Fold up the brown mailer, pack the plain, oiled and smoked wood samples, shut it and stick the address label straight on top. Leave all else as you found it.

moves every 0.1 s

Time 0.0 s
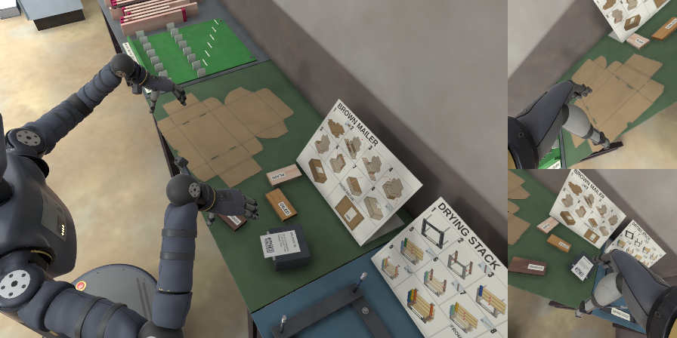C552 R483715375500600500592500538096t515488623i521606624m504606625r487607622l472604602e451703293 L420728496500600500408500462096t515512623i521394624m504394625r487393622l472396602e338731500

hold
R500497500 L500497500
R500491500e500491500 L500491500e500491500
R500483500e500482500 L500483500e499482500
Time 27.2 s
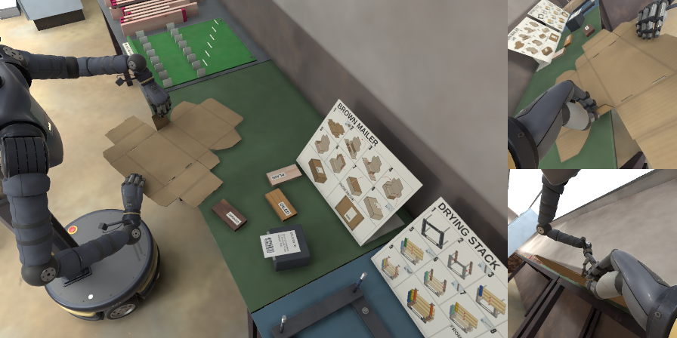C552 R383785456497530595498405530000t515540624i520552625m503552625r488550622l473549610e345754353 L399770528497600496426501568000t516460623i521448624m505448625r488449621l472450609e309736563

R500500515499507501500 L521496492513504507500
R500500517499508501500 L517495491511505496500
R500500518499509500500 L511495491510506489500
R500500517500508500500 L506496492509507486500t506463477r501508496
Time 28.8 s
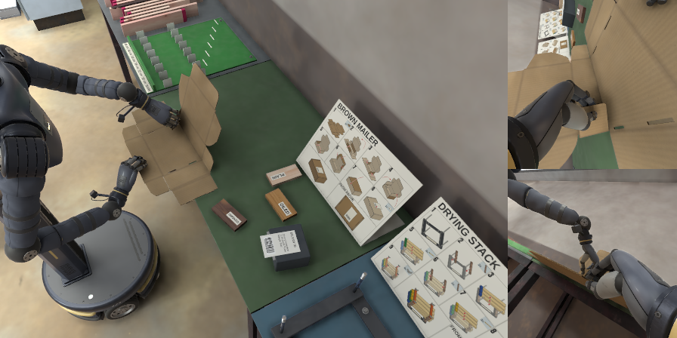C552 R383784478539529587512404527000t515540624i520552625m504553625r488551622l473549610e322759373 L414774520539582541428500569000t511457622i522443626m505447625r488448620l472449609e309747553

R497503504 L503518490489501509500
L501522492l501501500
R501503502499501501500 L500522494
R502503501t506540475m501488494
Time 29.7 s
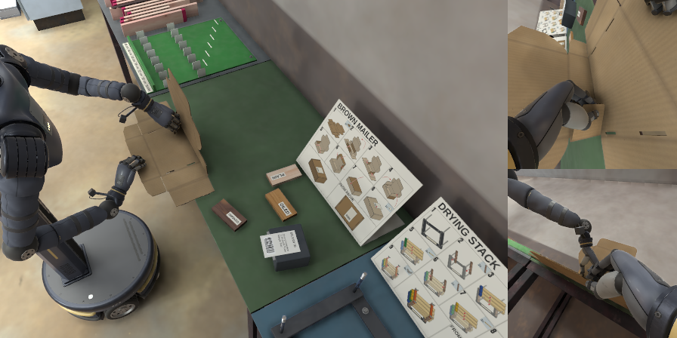C552 R382784479541529586512404527000t515540624i520552625m504553625r488551622l473549610e320759374 L414777518536586536428501569000t516457622i521442626m505450624r488452619l475452608e311748552

Rt505532483i499481490m501491495r501494497 L501518500498499503500t503472485i498522490m499507496r500499501
R502499502494500504500t504529486i499482492m500492496 L500522501498499503500t503474487i498521491m499506497
R502494504487499507500t504527487i499483493m500492496 L500525501498498503500t501476489i496519492
R501490505483497508500t503526488r501495498 L500528502499497504500t500477489i497517493m501503499
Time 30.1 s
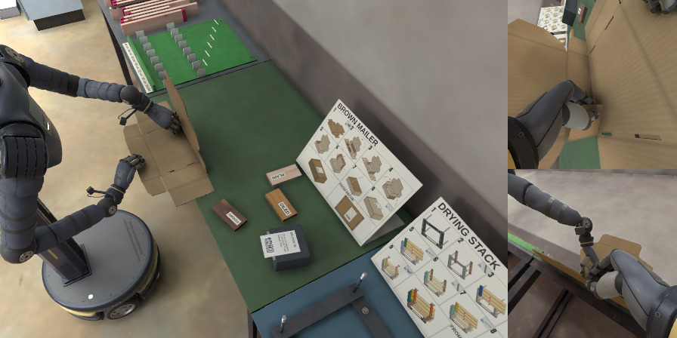C552 R382783479540535585515406532000t515540624i521553626m504553625r488551622l473549610e321758371 L414779518536586536426503567000t518457622i519443626m504451623r488451620l476452608e310749550

R501488505482497508500i500483493m501493497r500497498 L500524504499497503500t500479490
R503488506483499509500t505526488m501494497r500499499 L500524504t500480491
R503488507483500509500t505525489
R504488508482502509500m500496498 Li499516494
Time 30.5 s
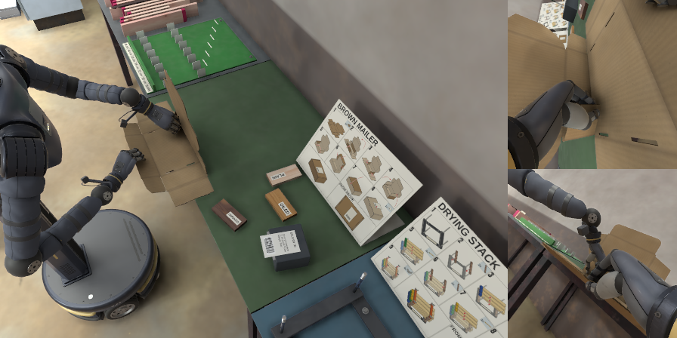C552 R382779480532559574523420555000t514539624i516553626m504552625r488548620l473549610e332756360 L414781518535586537424504565000t519456622i521443626m505450624r488451620l476452609e309750549

R506488508482503509500
R507488509483504508500 Lt499481492
R508488509483505508500t502525489m501499499 Li501515494
R509489510484506509500
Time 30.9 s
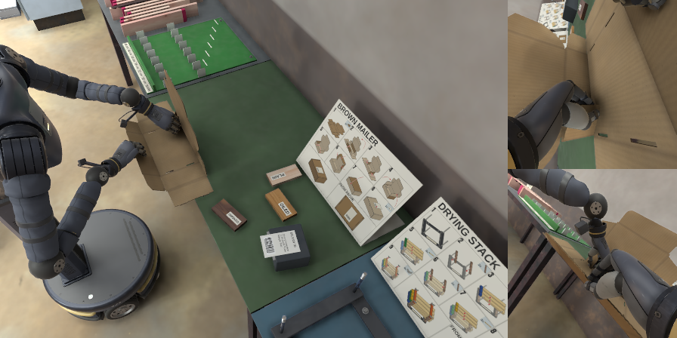C552 R384775481528579555535439571000t516538624i516553626m504549624r488548620l473549610e348759361 L414781518535586536424504565000t518457622i519444626m505450624r488451620l475452609e309750549

R511490511485508509500t501525489m500501501
R513490512485509509500i503485493m500497499
R515491512486509509500
R517493513487509510500t499525489
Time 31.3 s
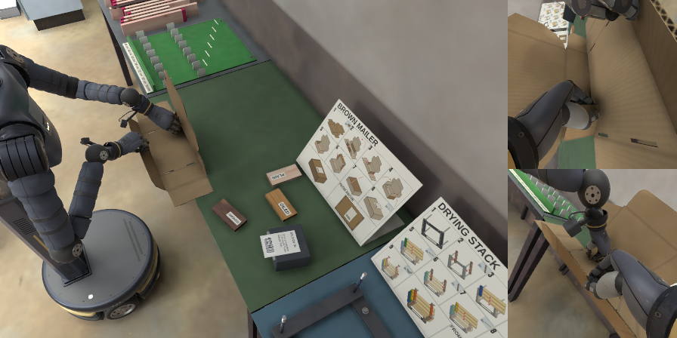C552 R388771484521593530553464577000t517538624i518552625m504547623r488548620l473549610e353765378 L414781518535586536424504565000t519457622i519444626m505450624r488451620l476452609e309750549

R519495514487509510500t498523490i502486494m500499499e527508551
R522497515488508509500t499511497i501494498e540502542
R524500516491506508500t499500500i499500500m500501500e540497533
R523501517495503505500t499499500i497502500m500503501r500502500l500502500e536494523
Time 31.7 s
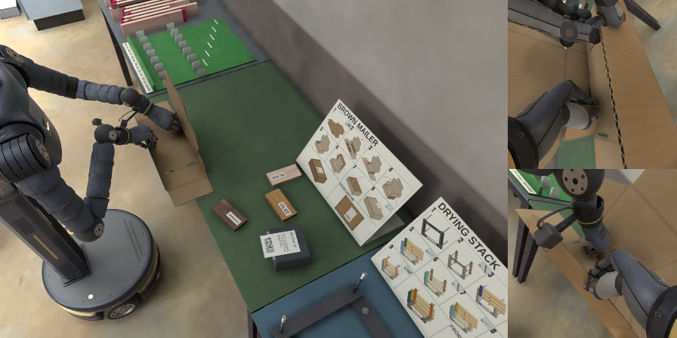C552 R394769487512598513565482574000t518536625i521551625m504547622r488548620l473549610e366767396 L414781518535586537424504565000t519457622i519444626m505450624r488451620l476452609e309750549

R522501516497501502500t500502499m500501501r500501500e533492513
R522501514499499501500t501503499i499502500m500501500r500502500e526492508
R522502513t501503498i499504500m500504500r500504500l500504500e517495505
R521505512501498499500t500497498i500512500m500514501r500514501l499516500
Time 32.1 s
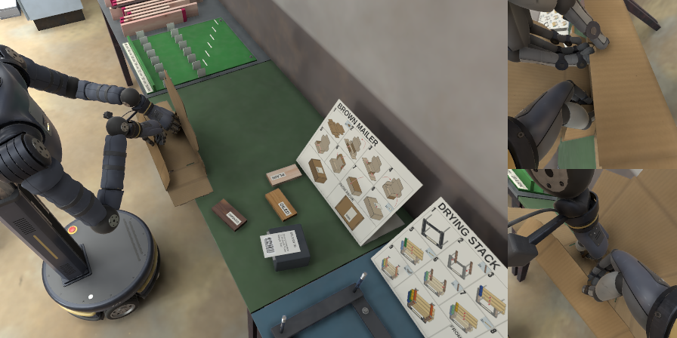C552 R403769493509599509566487574009t517528626i518554625m504550623r488551620l473552609e377764400 L414781518535586536424504565000t519457622i519444626m505450624r488451620l476452609e309750549

R520509512501498499500t498497497i501512500m500515502r500513501l500516500
R516508508501498500500t497500498i502508501m500511502r500511501
R510505505501499500500t496504498
R502498500501502499500t496498498i502515501m500509500r500509500l500508500
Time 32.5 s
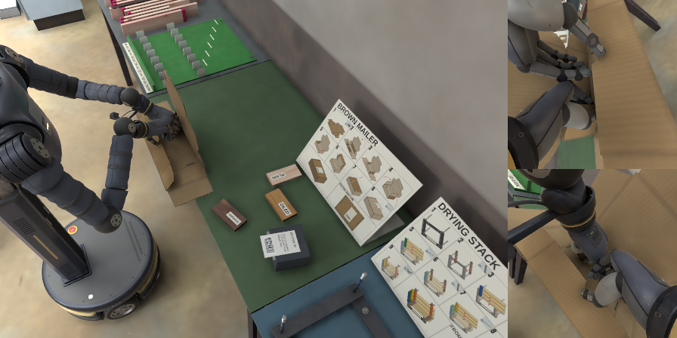C552 R406771495509599511563486576026t518521624i519560625m504564625r488565621l472567609e379763400 L414781518535586536424504565000t519456622i520443626m505450624r488451620l476452609e309750549

R493488494502504498500t496497499i502517500m500508500l500508500
R489479488501505498500t496497499i502514499r500506500
R491476483500505500500t497499500i501505500
R500480479501505501500t498501500i500498500
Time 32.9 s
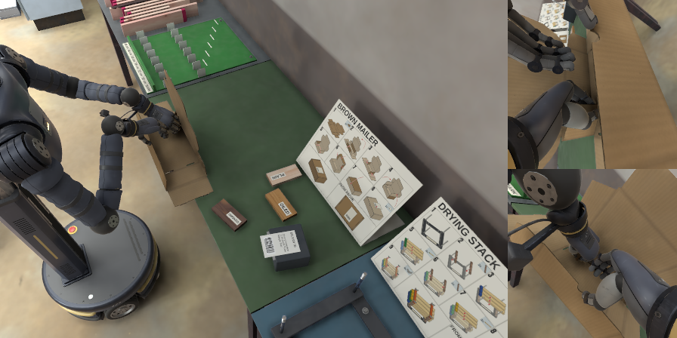C552 R401762489513598513568482571042t513517623i522577625m504573625r488573621l472575609e376764400 L414781518535586536424504565000t519456622i520444626m505450624r488451620l476452609e309750549

R510486476502504502500t499502501i499495501
R522494473503502504500t502503501
R533501470504501505500t502503501
R538504468505501506500
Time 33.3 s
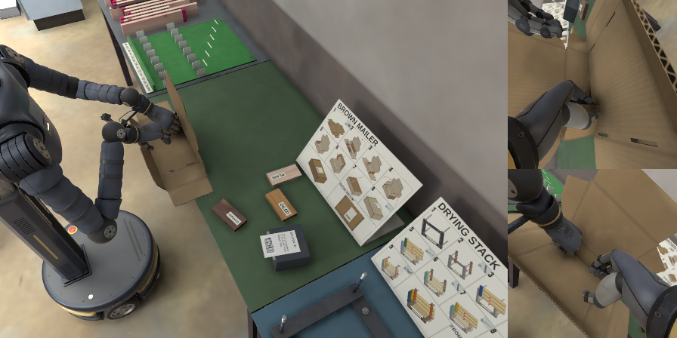C552 R409758477509598517572482567037t514520624i521573626m504573625r488573621l472575609e377763389 L414781518535586536424504565000t519456622i520444626m505450624r488451620l476452609e309750549

R539505467506501506500
R539505468506500505500
R539506469505500505500
R541510472506501506500
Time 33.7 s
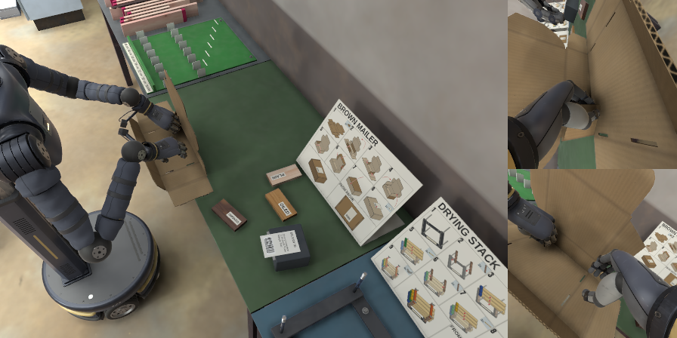C552 R425759463501597526573482565036t515521624i521572626m504573625r488573621l472575609e379757371 L414781518535586536424504565000t519456622i520444626m505450624r488451620l476452609e309750549

R543514476507501507500
R544516478507500507500
R545517479508500507500
R544518488507501506500
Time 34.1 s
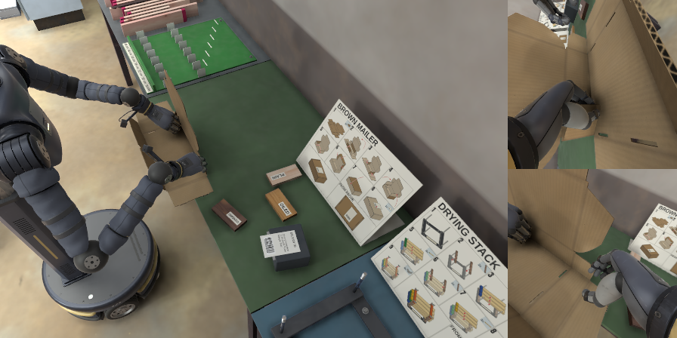C552 R443765452491593537576482563036t515521624i521572626m504573625r488573621l472575609e381752362 L414781518535586536424504565000t519456622i520444626m505450624r488451620l476452609e309750549

R543518499505500504500
R530513504503500503500
R514506503501500501500
hold
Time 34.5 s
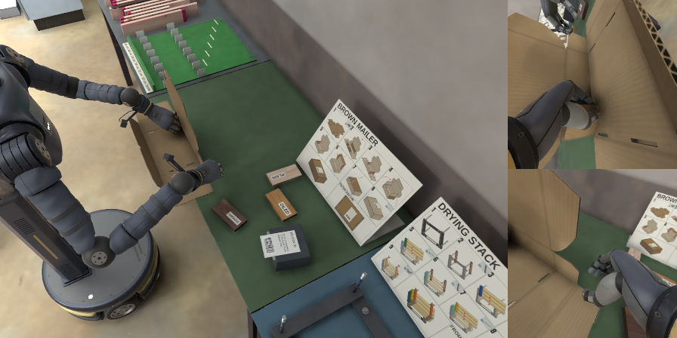C552 R454769452487590542576482562036t515521624i521572626m504573625r488573621l472575609e386751365 L414781518535586536424504565000t519456622i520444626m505450624r488451620l476452608e309750549

hold
hold
hold
R503503503
R504504503
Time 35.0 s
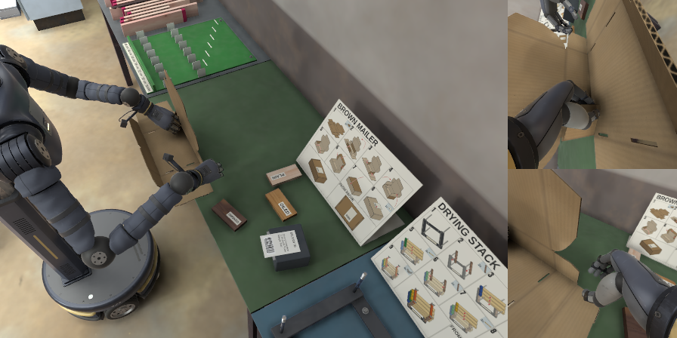C552 R454769452488590542576482562036t515521624i521572626m504573625r488573621l472575609e386751365 L414781518535586536424504565000t519456622i520444626m505450624r488451620l476452608e309750549

R505505503
R505504503
hold
hold
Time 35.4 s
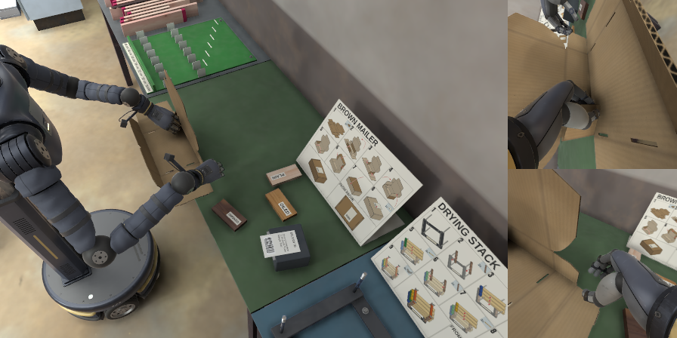C552 R455770452488590542576482562036t515521624i521572626m504573625r488573621l472575609e386751366 L414781518535586536424504565000t519456622i520444626m505450624r488451620l476452608e309750549

R502504503
R499507513500499501500 Lt501471484i500521491m500508496r500501500
R496510524500497501500t500502500i500498499m500498500r500498500l500498500 Lt502465478i500525488m500509494r500502499
R494510526t501506499i500495499
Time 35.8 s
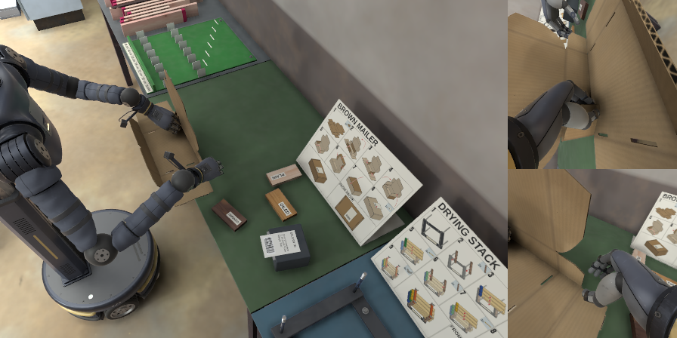C552 R453772457486590542575482564035t515522624i521572625m504572625r488573621l472575609e387752369 L414781518535586536424504565000t519456622i519444626m504450624r488452620l476452609e309750549

R491510521500499499500t500502500i500498500 Lm501509495r500502499
R484509507502503499500t501507499i500496500m500498500 Lr500501500
R478508494504507499500t500498501i500501500m499500500
R475508491505508498500m499500500
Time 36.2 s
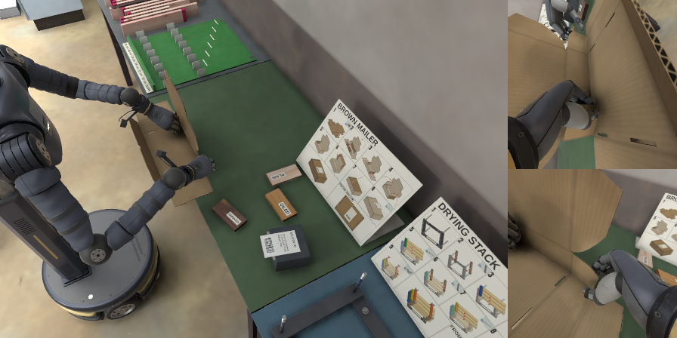C552 R447774461489589544576479561027t515527624i521568625m504570625r488571621l472573609e379756368 L414781518535586536424504565000t519455622i519443626m503450624r488453619l475452609e309750549

R474508495505507497500m500501500
R474506502504506498500i500499500m501500500
R474505509503505498500
R475504518503501498500i501491499
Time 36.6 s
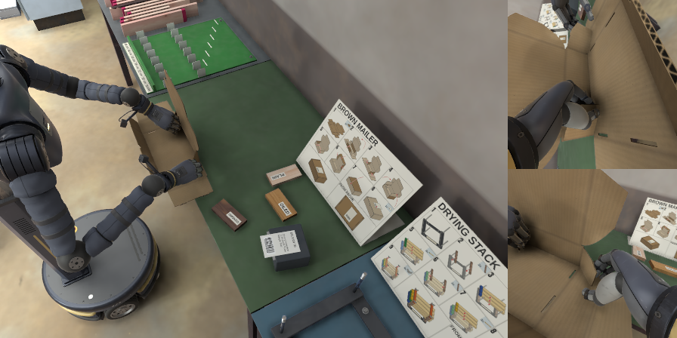C552 R434776459500586552582471549037t515523625i518580626m504571625r488571621l472573609e362760367 L414781518535586536424504565000t519455622i519444625m503451624r488453619l475452608e309750549

R477504525503497499500i502488499
R480505532503494499500i503486499
R484505536503492498500i504487499
R490505537502491499500i504488498e509505516
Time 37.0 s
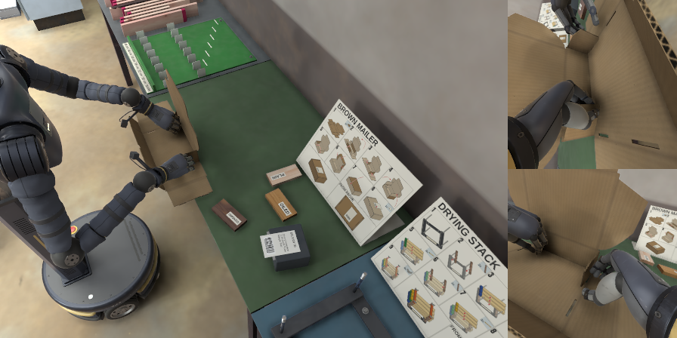C552 R428776467502583555580465550034t515523625i517574626m504570625r488571621l472573609e356763372 L414781518535586536424504565000t519455621i519443626m503450624r488453619l476453608e309750549

R498504536501490499500i504492499e517504517 L498522504
R505502531501491499500i503500500e522502515
R508501522500493499500t500498500i501507502m500504501r500502500l500502500e521500509 L499521503
R507497500496495498500i499509502m500504501e517495493
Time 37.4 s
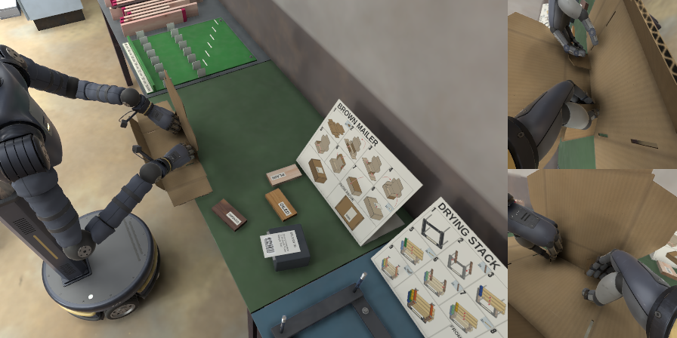C552 R426776480497582557573462558028t515523625i522563624m504569625r488571621l472573609e364764378 L414781518536586536424504565000t519454621i518443626m502450624r488453619l476453608e309751549

R504493478492496497500i499508501m500504500
R503490464489496497500
R503489459488495496500
R504492458488494495500m500499500
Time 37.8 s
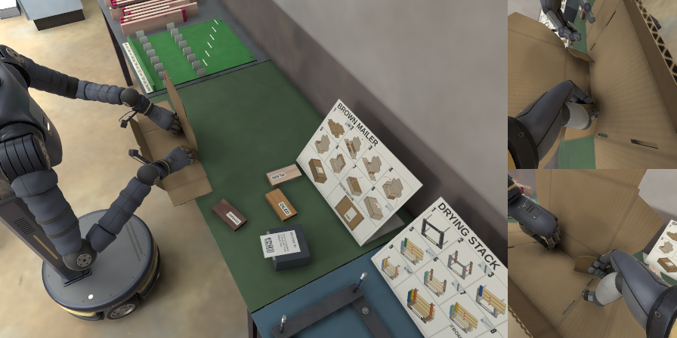C552 R427773469498589546567467567037t515521625i521572626m504574625r488573621l472575609e369758365 L414781518536586536424504565000t519454621i518443626m502450624r488453619l476453608e309751549

R504496457489493494500
R505497457490493494500
R503497458491494494500
R492501464492495494500e488472466
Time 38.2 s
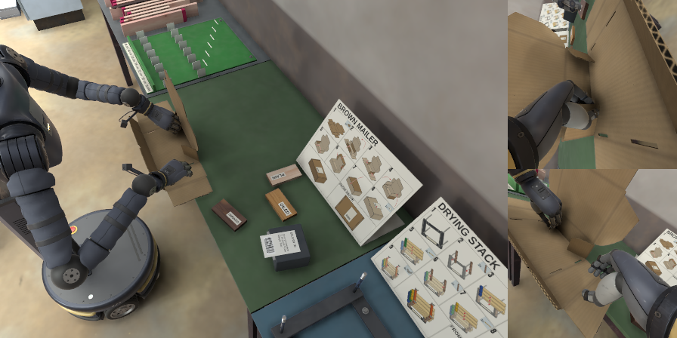C552 R428770448504595532556472578036t515521625i521573626m504573625r488573621l472575609e371744346 L414781518536586536424504565000t519454621i518443626m502450624r488453619l476453608e309750549

R480504471493495494500e477477471
R473506475494496495500e470479475
R472507478495497496500
R484505488496498497500
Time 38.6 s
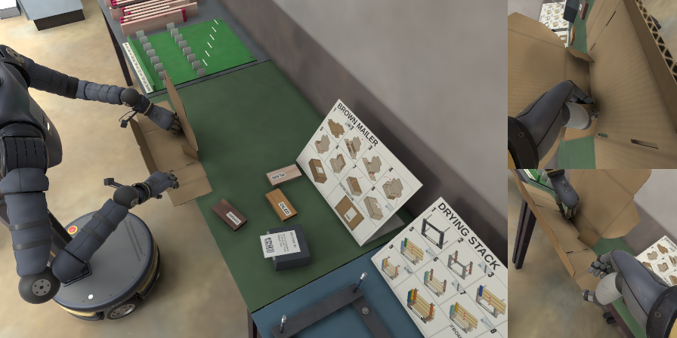C552 R416771433512597523548475584036t515521625i521573626m504573625r488573621l472575609e359734334 L414781518536586536424504565000t519454621i518443626m502450624r488453619l476453608e309750549

R497503498
hold
hold
R497504513500499501500
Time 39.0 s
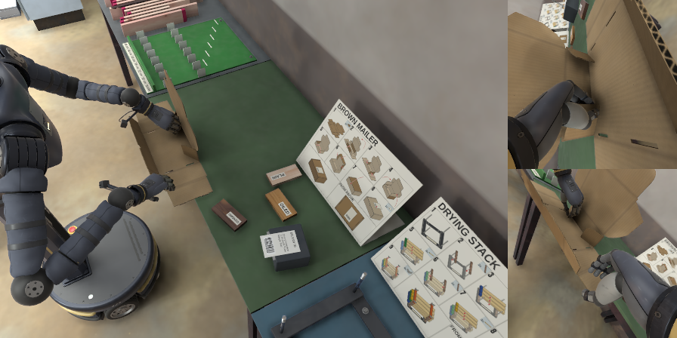C552 R415771432513597521547475585036t515521625i521573626m504573625r488573621l472575609e357733333 L414781518536586536424504565000t519454621i518443626m502450624r488453619l476453608e309750549

R491506525500498501500
R490506530500497500500
R491505530500496500500t500503500i500497500m500497500r500497500l500497500
R499502527499494501500t501509498i500495499m500498499
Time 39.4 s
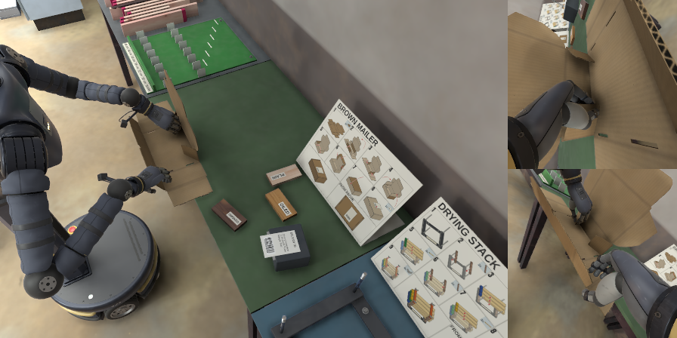C552 R409773443512597522543475587035t515522625i521572626m504572625r488572621l472575610e359743341 L414781518536586536424504565000t519454621i518443626m502450624r488453619l476453608e309750549

R509499524497492502500t500502500i500497500m500498500
R518496523496490503500t500508498i500496499m500498499
R523494523495488503500t501515496i499492498m500496499r500495500l500495500
R520493525495485502500t500498500i500501500m500500501r499500500l500499500e545501526
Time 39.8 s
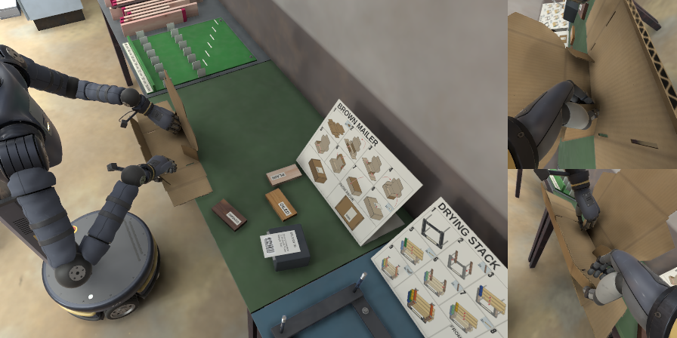C552 R415771453506598517530482594021t515530623i521565624m504568624r488569621l472571610e377745350 L414781518536586536424504565000t519454621i518443626m502450624r488453619l476453608e309750549

R514493528496483501500t500490502i500507501m500504501r500504500l500504500e539502529
R507496529496482501500t499485502e534503531
R501500529496481501500t499491501
R498501529496481501500r500501500
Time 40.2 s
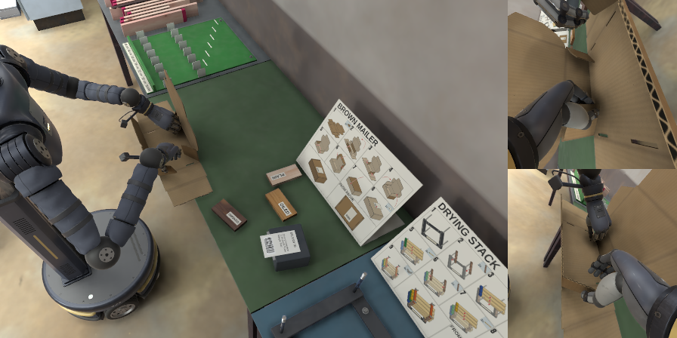C552 R417769463502599512507488599038t515518625i521571625m504572625r488573621l472574610e392747364 L414781518536586536424504565000t519454621i518443626m502450624r488453619l476453608e309751549

R496503529496482500500
R491506527496482500500t500502500
R485509524497482500500t500504499
R481511520497484500500t500505499
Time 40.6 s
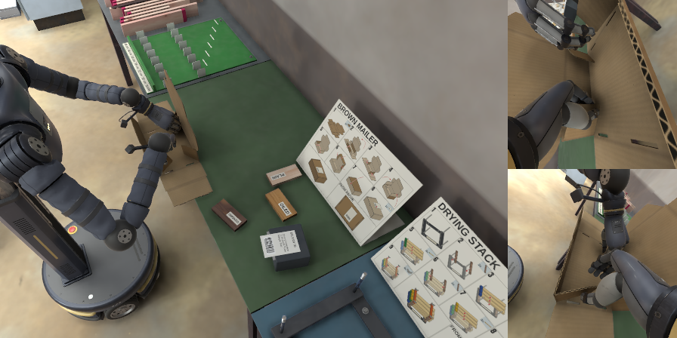C552 R412771474499600506478494597042t515515625i521572625m504572625r488573621l472575610e400747378 L414781518536586536424504565000t519454621i518443626m502450624r488453619l476453608e309751549

R479513517497486499500t500506499
R477515513497488499500t500505500
R478515508498491500500t501505500
R491507502
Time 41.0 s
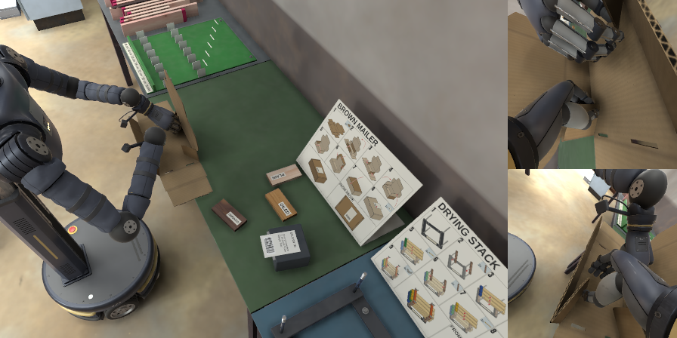C552 R400776480500600501457499590036t514521624i521572625m504572625r488573621l472575610e400750385 L414781518536586536424504565000t519454621i518443626m502450624r488453619l476453608e309751549

R506498498502499501500
R519491495504501503500
R525488493505503504500
R525486489506504503500t501500500
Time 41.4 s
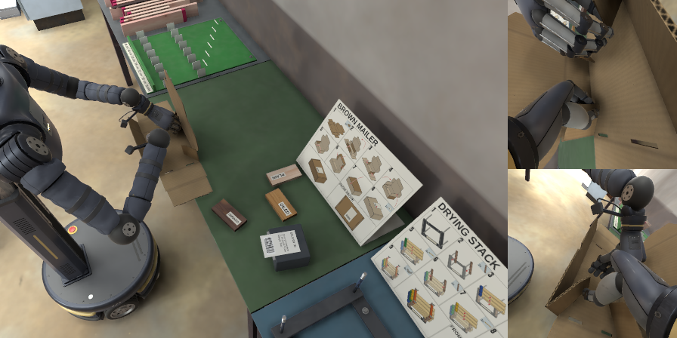C552 R406773478498600506458493591034t515523624i521572625m504572625r488573621l472575610e401748382 L414781518536586536424504565000t519454621i518443626m502450624r488453619l476453608e309751549

R522485485507505503500t501499500
R518484481507507503500
R516484479507509503500t500499500
R518484480508507503500t500499500e489495474
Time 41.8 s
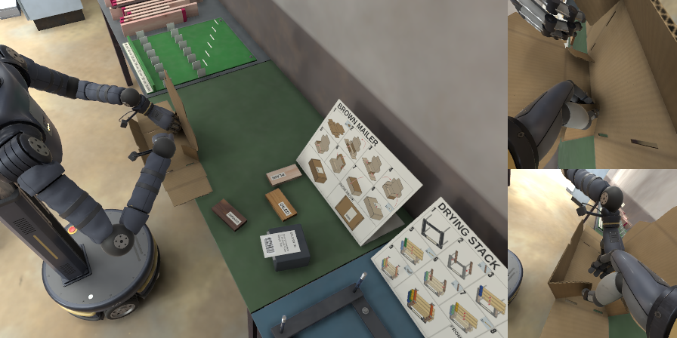C552 R413765470495598518468481593035t515522624i521572625m504572625r488573621l472575610e399745370 L414781518536586536424504565000t519454621i518443626m502450624r488453619l476453608e309751549

R521484481511504504500r500498500l500498500e488496477 L499520504
R524487480514502505500t500507499i500497500m500498500e487497478 L499515504
R525493476516501506500t500502500i500498500e483500479 L499509504
R523503466517500505500t500509498i500495499m500497499e476502478 L499503503
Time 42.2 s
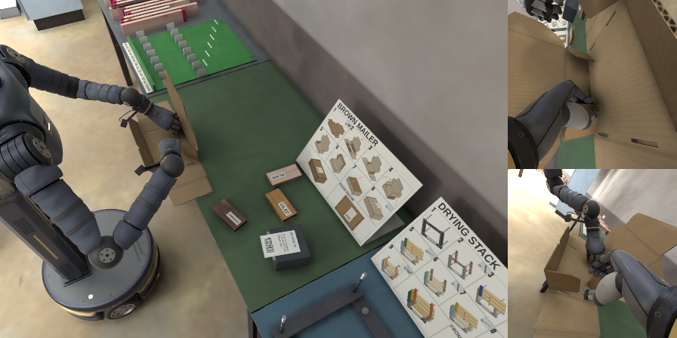C552 R421759462490593535474463589031t515525624i521571625m504571625r488571621l472573610e393744360 L414781518535586536424503565000t519454621i519442626m502450624r488453619l477452608e309750549

R519512458516500505500t500498500i500501500m500499500e471504479 L500498503
R516516454516500505500i500501500 L500498503
R515517453516500504500 L500501502
R514517454516500504500t500498501 L500507501
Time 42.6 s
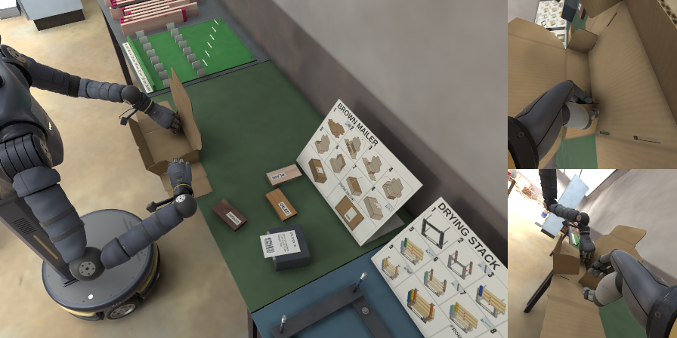C552 R430763442484578561478437575031t515524624i521570625m504570625r488571621l472573610e381746353 L414780518532588536424501565000t520454621i519442626m502449625r488453619l473451609e310750550

R514519455516499505500 L500513501
R510526459515499505500 L499518502
R507533464514499505500 L500522502i500527487m503510494r500501500l497498501
R504539468513499505500 L499522503t502467479l498498500
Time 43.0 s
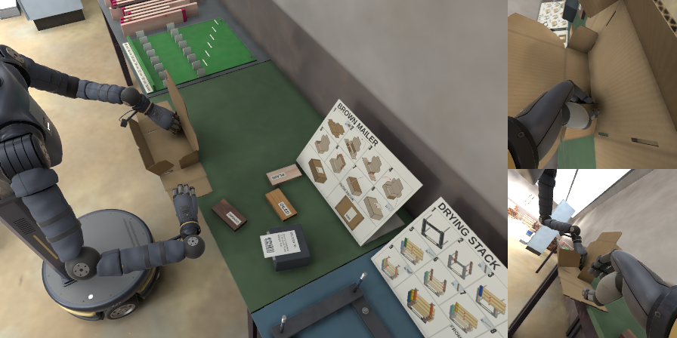C552 R434771425480562576483422560032t515523624i521570625m504570625r488571621l472573610e378749356 L414781518535587536424503565000t519454621i519442626m503450624r488453619l475452608e309750549

R502540474511499504500 L499522503
R501527486506499503500
R501511498
hold
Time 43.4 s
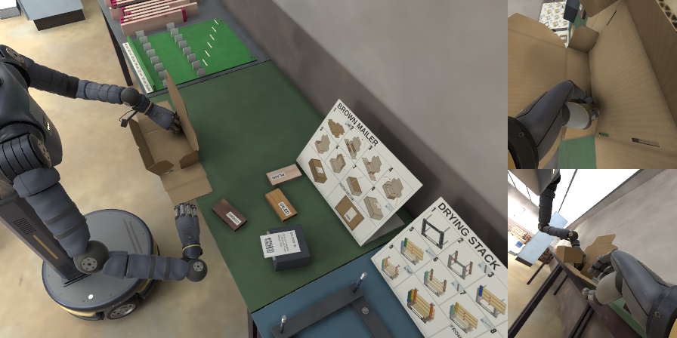C552 R434782416477549584486413547032t515523625i521570625m504570625r488571621l472573610e381752362 L414781518535586536424504565000t521454621i520443626m508449624r488454619l477453607e309750549

hold
hold
hold
R502501501
hold
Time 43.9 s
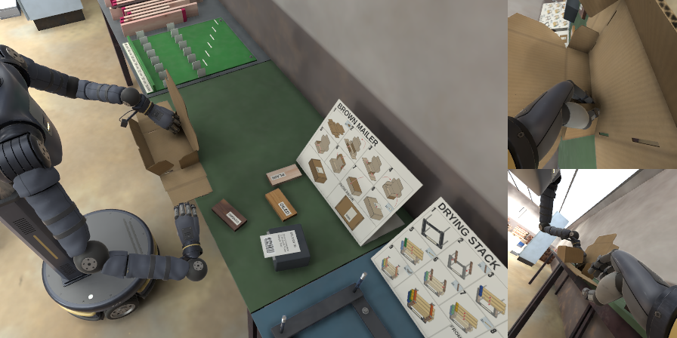C552 R434782416477550583486413548032t515523625i521570625m504570625r488571621l472573610e381752362 L414781518536586536424504565000t521454621i520443626m508449625r488454619l477453607e309750549

hold
hold
R502520503
R500537507
R498538512
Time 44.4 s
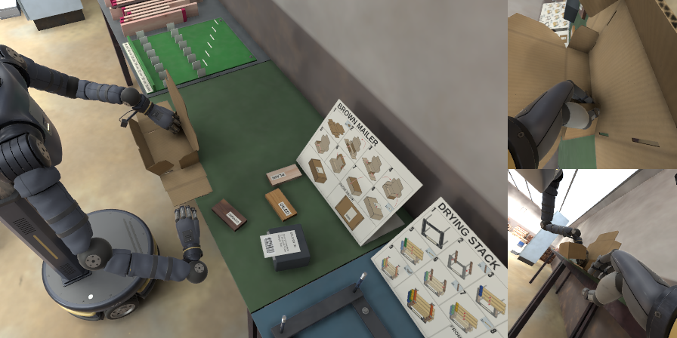C552 R433788416477550583486413548032t515523625i521570625m504570625r488571621l472573610e384753366 L414781518536586536424504565000t521454621i520443626m508449625r488454619l477453607e309750549

R498530517500500500500
R496519524
R495507528e492506505
R497492521499500500500
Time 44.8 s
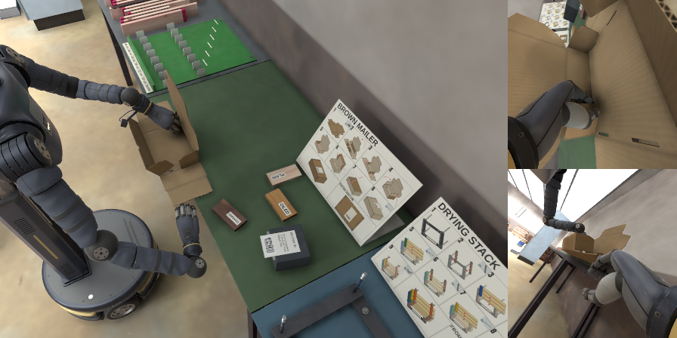C552 R430798426477550584486413548031t515523625i521570625m504570625r488571621l472573610e384755372 L414781518536586536424504565000t521454621i520443626m508449625r488454619l477453607e309750549

R500478512499500500500
R501470508498500500500m500501500
R501468509
R499469512499500500500
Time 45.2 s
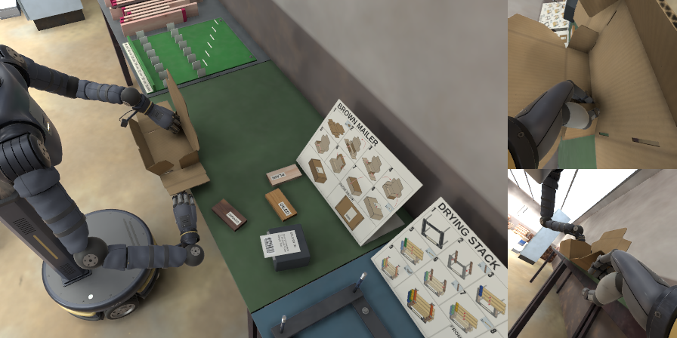C552 R429788430477552582485414549031t515523625i521570625m504569625r488571621l472573610e377756366 L414781518535586536424504565000t521454621i520443626m508449624r488454619l477453607e309750549

R497473516498500500500m499502500
R494487523498500500500e491502496
R492500530498500500500t500498500i500502501m499504501r500502500l500502500e493505503
R493504533498500499500e495506508
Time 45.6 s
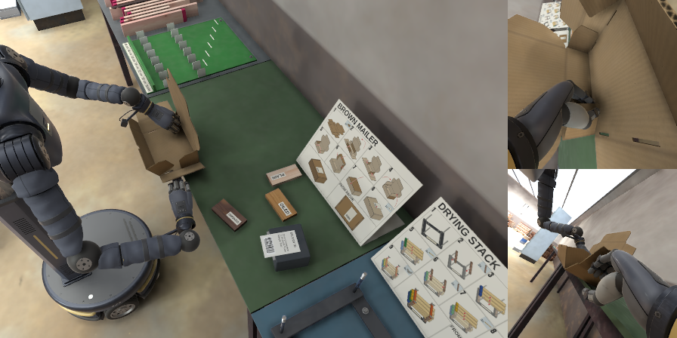C552 R426779438477554581485416552032t515523625i521570625m503571625r488571621l472573610e373756364 L414781518535586536424504565000t521454621i520443626m508449624r488454619l476452608e309750549

R497501531497500496500i500502500m500503500
R506496527497499491500m501502500
R514491523497498488500
R517489521496497486500
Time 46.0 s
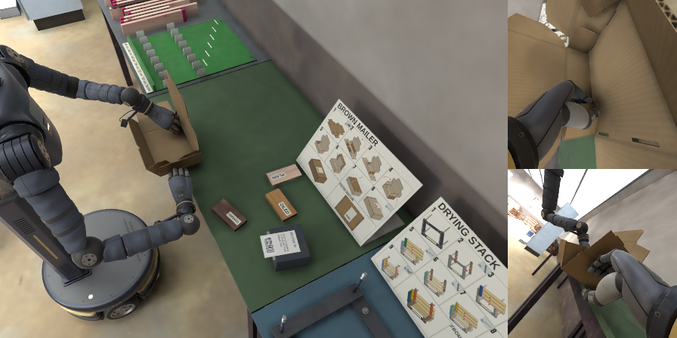C552 R427777451483560578474421555036t515521624i521573625m504572625r488573621l472575610e376757368 L414781518536586536424504565000t521454621i520443626m508449624r488454619l477453607e309750549

R518489521496497485500
R518491522497498485500
R517491521497498485500
R514487516498499488500
